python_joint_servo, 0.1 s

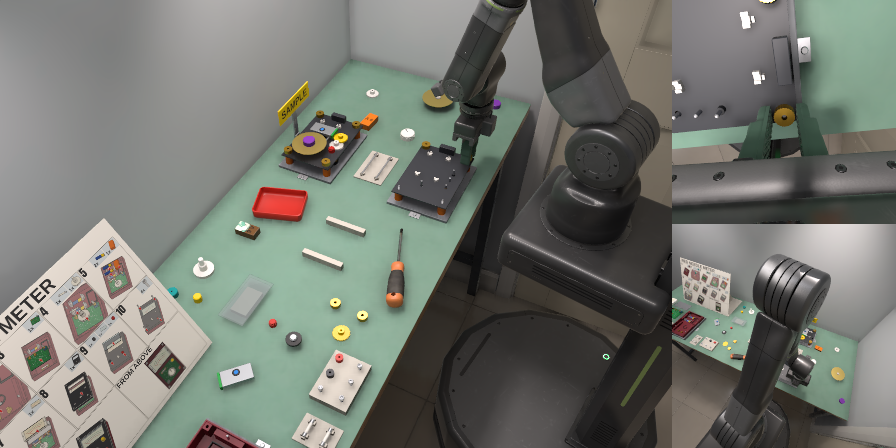R joints 2 40 124 1 17 -11, 349 -76 52, 0 0 -100, 13 -99 0, 23. Torso joints 492. Base. Camera -84 889 947, 45 -51 -73, -79 -61 -5
arm.servo_j([0.041, 0.691, 2.158, 0.011, 0.292, -0.187])
arm.gripper.move(0.023)
torso.move(0.492)
base.move(0.000, 0.000, 0.000)

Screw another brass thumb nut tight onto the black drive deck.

arm.servo_j([0.041, 0.693, 2.155, 0.010, 0.296, -0.666])
